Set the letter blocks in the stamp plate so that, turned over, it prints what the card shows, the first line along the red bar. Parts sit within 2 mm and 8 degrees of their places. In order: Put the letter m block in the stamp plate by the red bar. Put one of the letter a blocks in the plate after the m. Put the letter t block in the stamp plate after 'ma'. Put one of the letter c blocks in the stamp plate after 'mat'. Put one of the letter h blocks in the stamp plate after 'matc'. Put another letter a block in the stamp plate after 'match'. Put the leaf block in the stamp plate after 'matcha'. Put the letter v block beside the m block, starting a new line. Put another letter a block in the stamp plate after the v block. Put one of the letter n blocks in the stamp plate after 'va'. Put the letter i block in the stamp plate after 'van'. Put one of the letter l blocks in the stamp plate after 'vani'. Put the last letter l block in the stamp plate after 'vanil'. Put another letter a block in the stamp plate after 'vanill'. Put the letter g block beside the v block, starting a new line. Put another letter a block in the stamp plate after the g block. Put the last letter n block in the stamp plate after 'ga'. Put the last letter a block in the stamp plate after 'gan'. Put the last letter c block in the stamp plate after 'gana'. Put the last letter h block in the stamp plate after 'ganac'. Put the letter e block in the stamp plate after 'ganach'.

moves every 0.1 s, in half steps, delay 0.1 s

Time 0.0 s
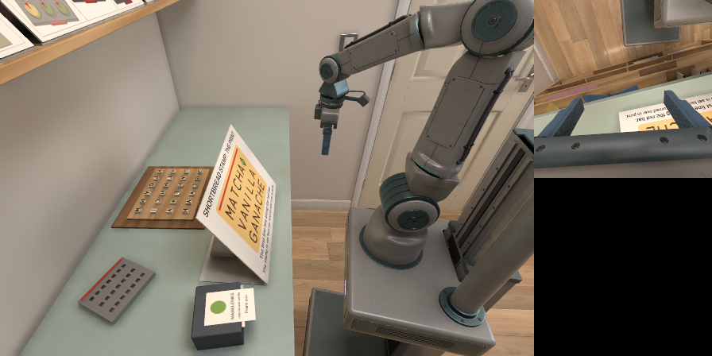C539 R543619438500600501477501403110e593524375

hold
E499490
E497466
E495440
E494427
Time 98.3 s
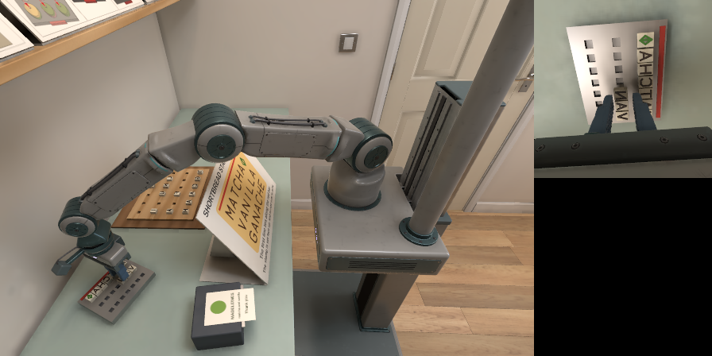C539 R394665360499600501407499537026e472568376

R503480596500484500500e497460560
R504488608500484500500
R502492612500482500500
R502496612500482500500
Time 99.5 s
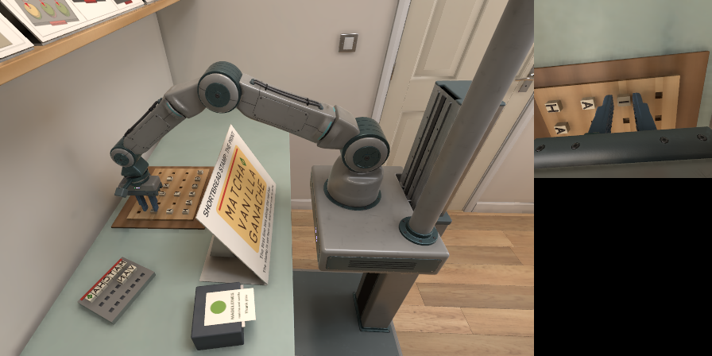C539 R396667417499600501400499504026e471561411

hold
hold
hold
R500508500
R500518500
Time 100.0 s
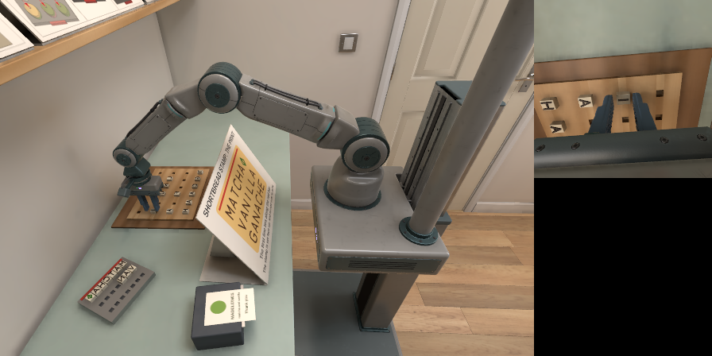C539 R396668418499600501400499504026e470562411

R500520500
R500516500
R500508500
hold
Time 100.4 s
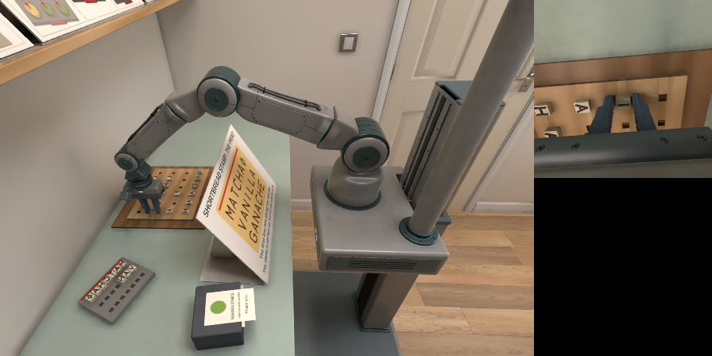C539 R396672418499600501400499504026e470564411

hold
R500500500500500500486
hold
hold
hold
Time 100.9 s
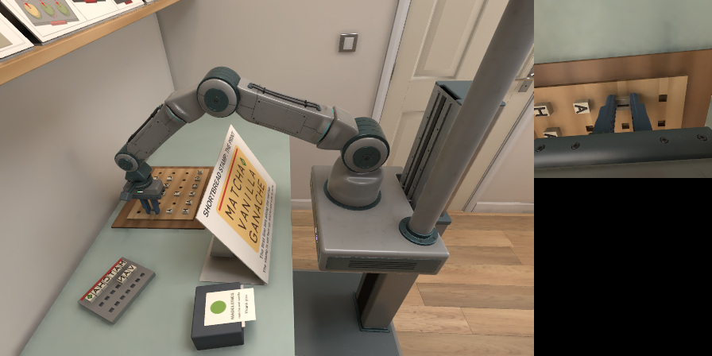C539 R396672418499600501400499504019e469564411

R500498500
R500486500500500500490
R500470496
R499460478500504500500
R500460456500508498500
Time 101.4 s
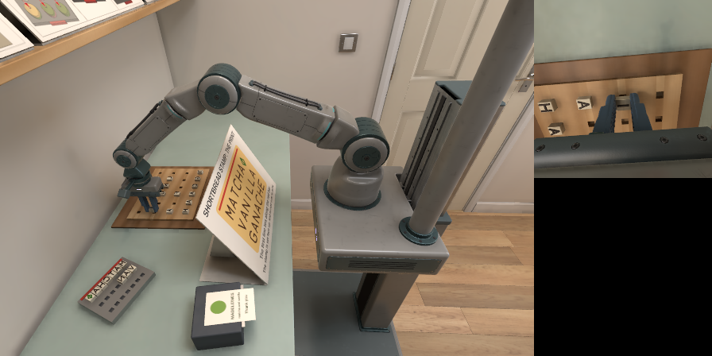C539 R396665415499600501400499506019e471561410

R496466432500510498500e506484466
R496474414500514500500e504488456
R495482404500516500500e503496446
R495488400500514500500e501502444
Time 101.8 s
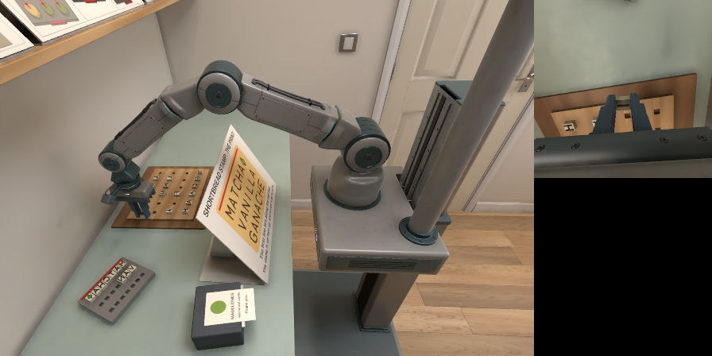C539 R394660396499600501401499516019e472558400

R495494400500514500500
R495496402500514500500
R495500402500516500500
R495502400500516500500
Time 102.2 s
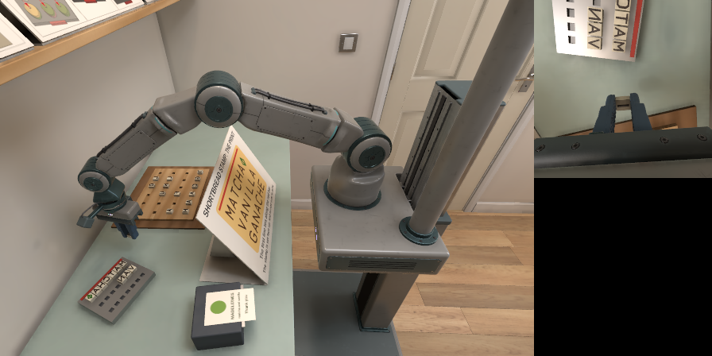C539 R393660377499600501403499525019e472561388

R495504400498514500500
R495508404498514500500
R496514414500514500500
R496518426500514502500
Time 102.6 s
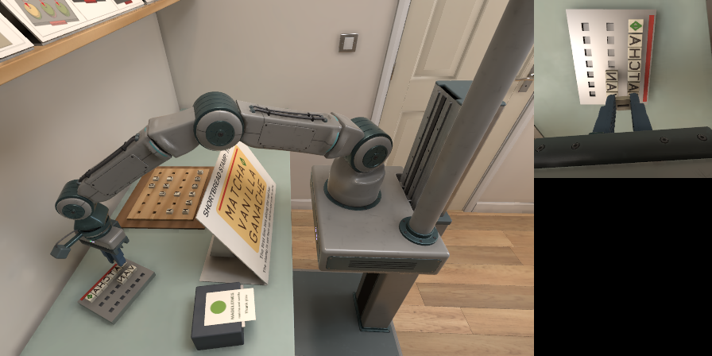C539 R392662354500600501407499537019e471569376

R497520448500510502500
R498520470500506500500
R499514488
R500506496498502500500
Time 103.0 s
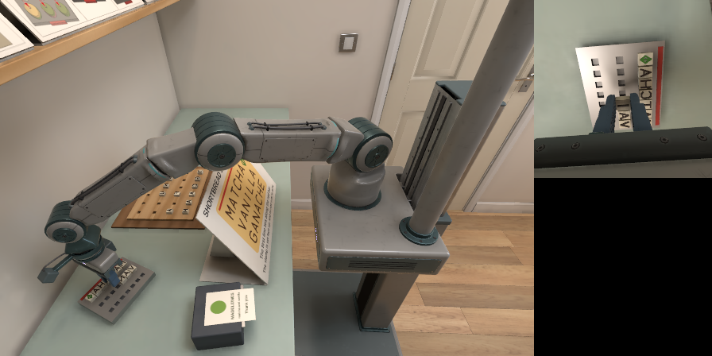C539 R392666348499600501409499541019e471575372

hold
R500498500500500500500
hold
hold
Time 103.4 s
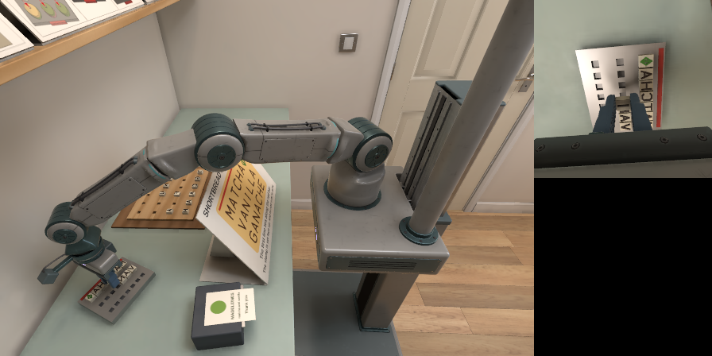C539 R392665348499600500409499541019e471575372

R500508502
R502518504
R502522504
R500520502
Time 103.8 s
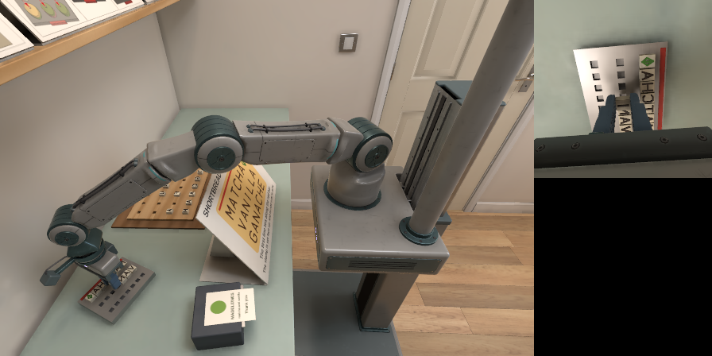C539 R392669348499600500409499541019e471577372

R500518500
R500518500
hold
hold
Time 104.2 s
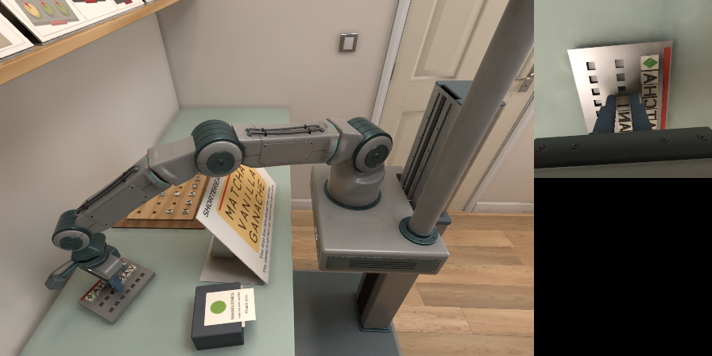C539 R392672349499600501409499541019e470579372

R500502500
hold
R500502500500500500514
R500502500500500500507
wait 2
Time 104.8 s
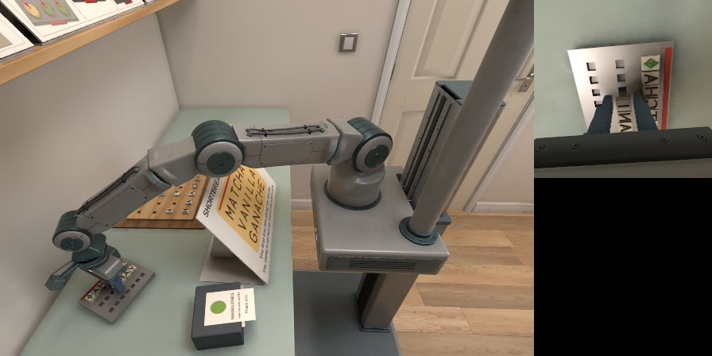C539 R392672348499600501409499541026e470579372

R500498500
R500484500
R500472506
R497468528500498500500
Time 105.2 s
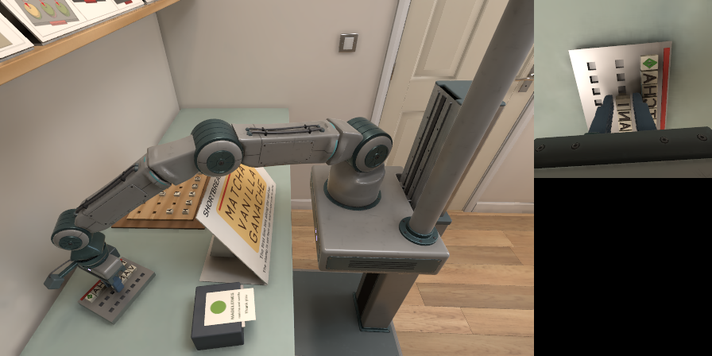C539 R392668349499600501409499541026e471577372

R497474556500494500500
R494478582502492502500
R493482598502490502500
R492486607502490502500
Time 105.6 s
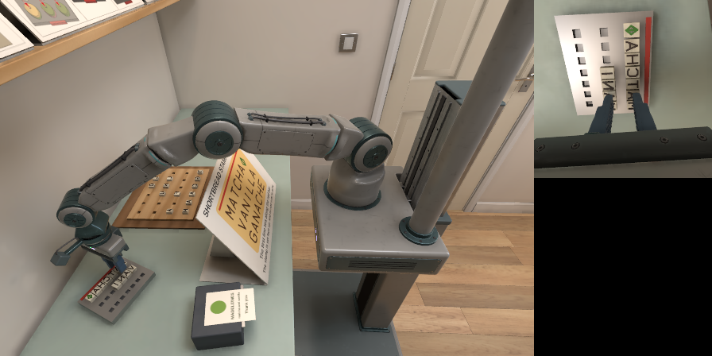C539 R391664365498600502407498536026e471569380

R492490609500490502500e495474564
R492494611500490502500e499478566
R492494611502490504500e497484562
R492496611502490504500
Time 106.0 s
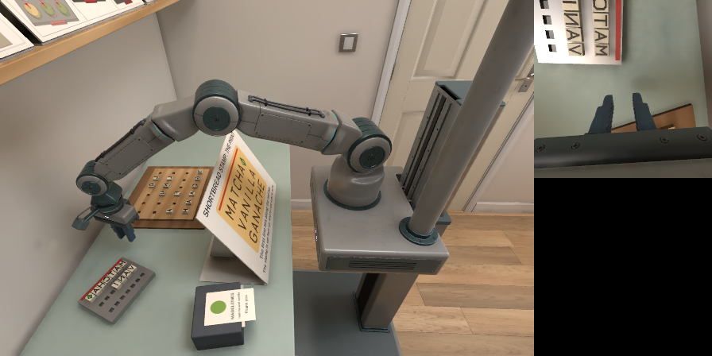C539 R389662389496600502404496529026e470564394

R492496611502490502500
R492498611502490502500
R492500609502490502500
R492500609500490504500
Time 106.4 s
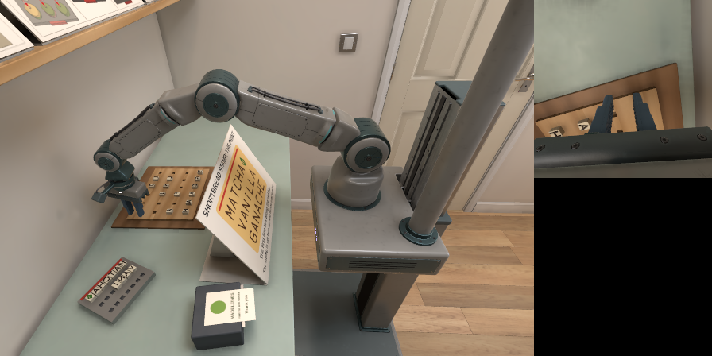C539 R387662416494600503402493520026e469564406

R492502611500490504500
R492504613502490502500
R492506611502488502500
R492508609502488504500
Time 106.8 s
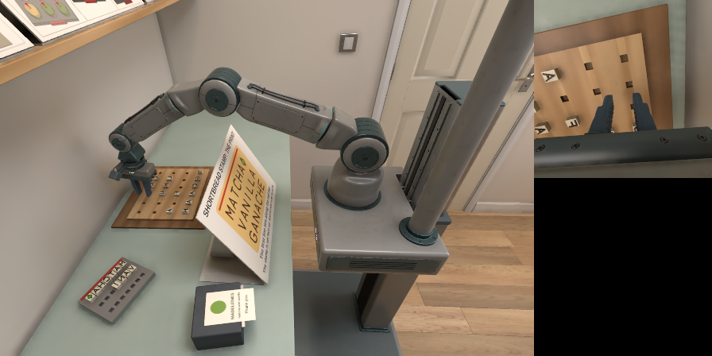C539 R386663440492600503401491512026e469568420

R492508609500490504500
R493512594500490504500
R494514578502490504500
R495516554502494502500
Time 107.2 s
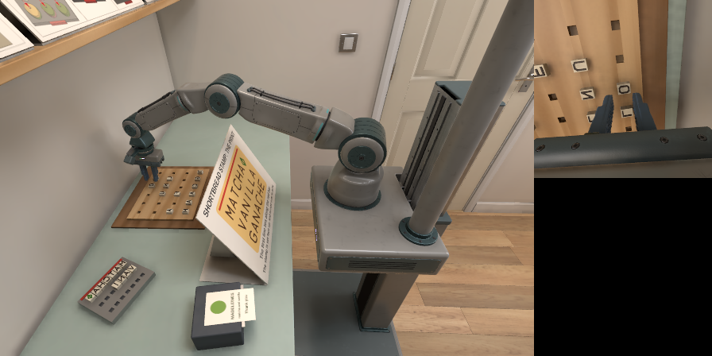C539 R384665457489599503401489505026e470576431

R496516534500496500500
R499512516
hold
hold
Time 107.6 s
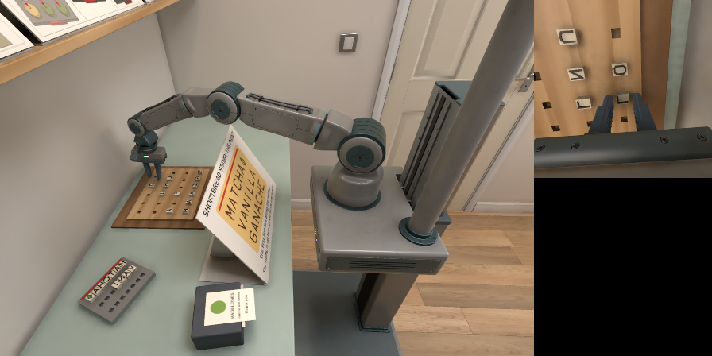C539 R384668462489599503401489503026e470581434

hold
R498508500
R498516500
R500520500
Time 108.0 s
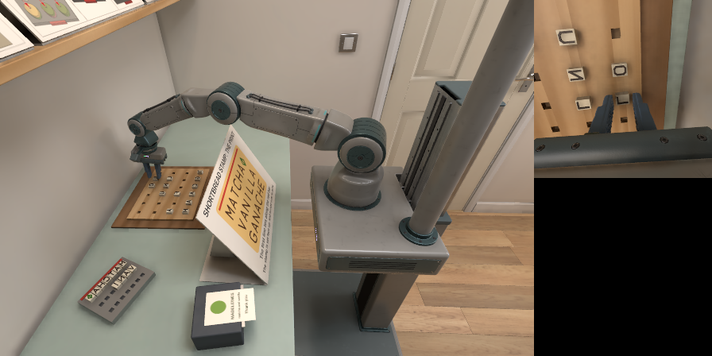C539 R384670462489599503401489503026e469582434

R500516500
R500510500
hold
hold
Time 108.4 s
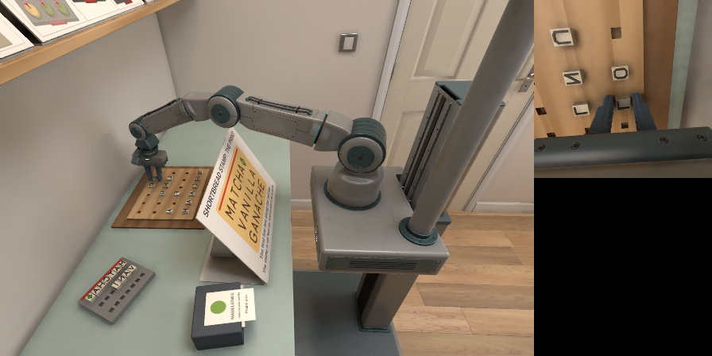C539 R384672462489599503401489503026e469584434

hold
R500500500500500502486
hold
hold
hold
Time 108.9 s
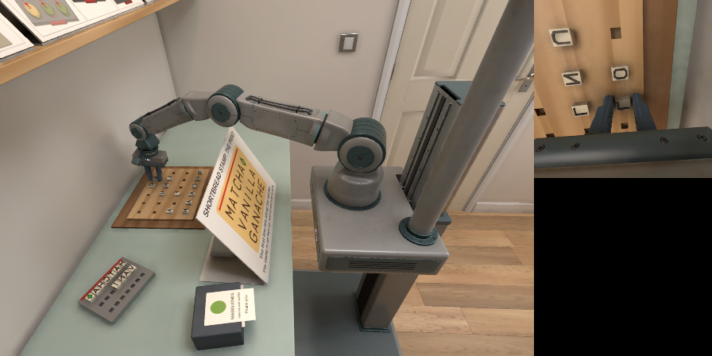C539 R384671462488599503401488503026e469583434

hold
hold
hold
hold
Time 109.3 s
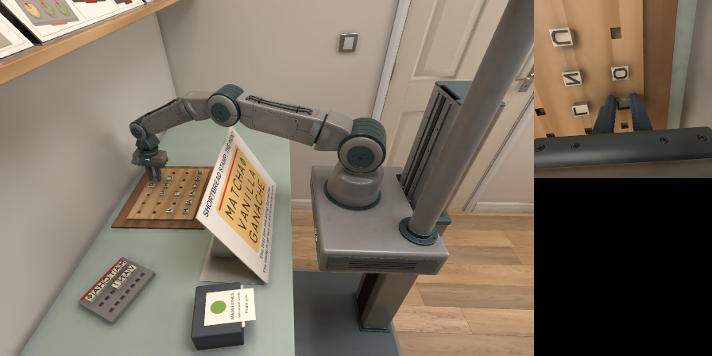C539 R384672462488599503401488503019e469583434

R500492500
R500478500500500500490
R501466488500502498500
R502464464500504498500
R505466438500506498500
